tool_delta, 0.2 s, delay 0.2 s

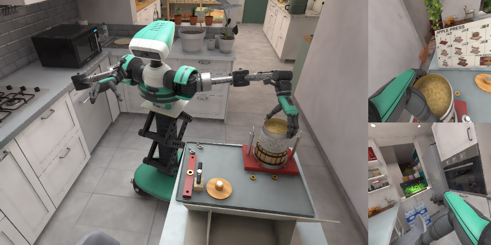R -348 512 879, 34 44 -84, -81 -32 -49, 96, tips 15 -12 123, 21 106 124, 4 106 125, -13 107 122, -28 104 102. L 399 584 757, -27 95 -13, -43 0 90, 96, tips 15 18 120, 21 -113 120, 4 -113 123, -13 -107 121, -28 -104 102. Base. Camera 826, 0 59 81, 100 0 0

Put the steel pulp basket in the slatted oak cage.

R499501499500500500500t500500500i500500500 L470518503498500505500t497480504i499519506m501515503r501507502l500500500
